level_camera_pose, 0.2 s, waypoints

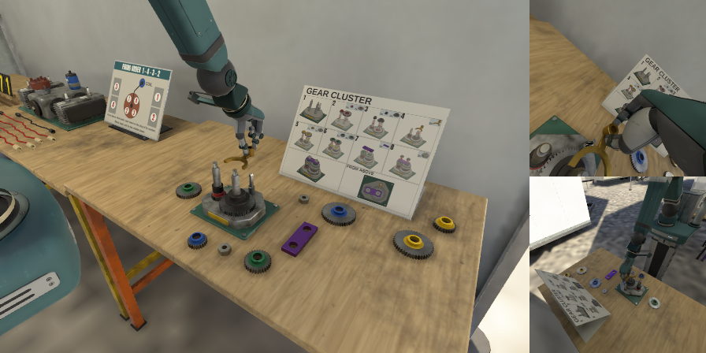R -43 345 691, -2 100 2, 60 0 80, 9, tips 15 30 124, 16 62 126, 6 45 63. Base. Camera 529, -1 53 85, 100 2 0
R489586423498600502560500580009t500500500i500500500m500500500 B500500500

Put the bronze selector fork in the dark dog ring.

R489590423498600502560500580000t501511497i501489496m500500501
